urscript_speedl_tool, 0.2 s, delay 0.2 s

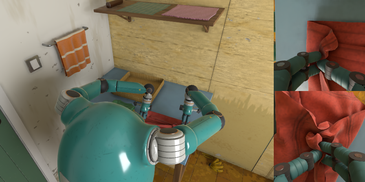R 260 895 813, -18 93 -31, -11 -34 -93, 0, tips 0 -5 143, 12 8 146, -12 9 146. L 2 910 858, -20 91 -35, 37 40 84, 0, tips 0 5 142, 12 -5 144, -12 -4 144. Base. Camera 1718, -2 60 80, 100 4 0

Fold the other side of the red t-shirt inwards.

speedl(in_tool([0.003, 0.003, 0.004, 0.00, 0.00, 0.00]), a=5) # right
rq_move(255) # right
set_thumb([0.000, 0.000, 0.000]) # right
set_index([0.000, 0.000, 0.000]) # right
set_middle([0.000, 0.000, 0.000]) # right
speedl(in_tool([0.000, 0.000, 0.000, 0.00, 0.00, 0.00]), a=5) # left
rq_move(255) # left
set_thumb([0.000, 0.000, 0.000]) # left
set_index([0.000, 0.000, 0.000]) # left
set_middle([0.000, 0.000, 0.000]) # left
set_base([0.000, 0.000, 0.00])
